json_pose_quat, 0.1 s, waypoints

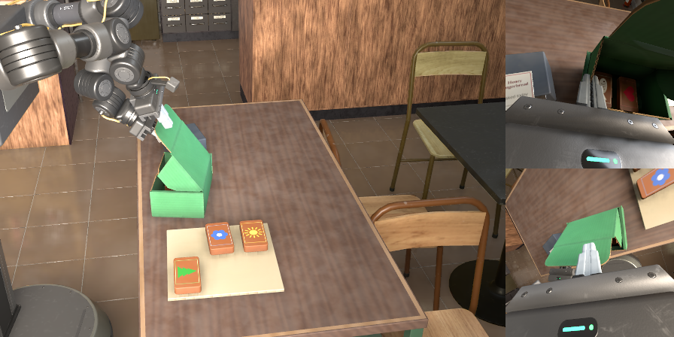R 556 -169 1124, 35 32 -88, -5 -93 -36, 0. L 546 -1 986, 82 -6 -57, -7 -100 1, 2. Base. Camera 742 -1604 1824, 2 86 -50, 100 -2 0
{"right": {"position": [0.556, -0.169, 1.124], "rotation": [0.176, -0.968, 0.056, -0.170], "gripper": 0.000}, "left": {"position": [0.546, -0.001, 0.986], "rotation": [0.018, 0.886, -0.029, 0.463], "gripper": 0.002}, "base": [0.000, 0.000, 0.000]}

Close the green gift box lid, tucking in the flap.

{"right": {"position": [0.555, -0.139, 1.124], "rotation": [0.206, -0.967, 0.057, -0.136]}, "left": {"position": [0.546, -0.002, 0.986], "rotation": [0.019, 0.887, -0.027, 0.461], "gripper": 0.003}, "base": [0.001, 0.000, 0.000]}
